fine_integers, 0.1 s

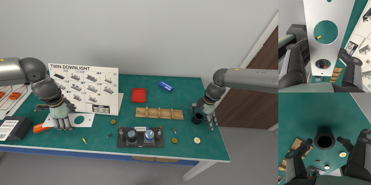R 554 -354 852, 0 0 -100, -77 -64 0, 69, tips 0 -44 145, 23 96 135, 0 43 147, -23 96 135. L 459 329 963, -1 0 -100, 100 0 -1, 48, tips 0 37 144, 23 -28 146, 0 -28 146, -23 -29 147. Base. Head 0 48. Camera 135 0 1531, 67 0 -75, 0 -100 0
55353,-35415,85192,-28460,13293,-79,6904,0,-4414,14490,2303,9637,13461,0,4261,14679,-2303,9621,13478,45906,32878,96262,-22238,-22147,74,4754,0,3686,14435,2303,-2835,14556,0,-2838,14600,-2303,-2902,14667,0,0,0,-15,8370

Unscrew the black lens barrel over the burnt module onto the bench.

55351,-35422,85190,-28459,13293,-77,7025,0,-4479,14488,2303,10037,13161,0,4260,14675,-2303,10021,13078,45893,32863,96311,-22237,-22145,75,3288,0,2692,14299,2303,-2270,14469,0,-2178,14502,-2303,-2338,14534,3,-4,-2,-29,8365
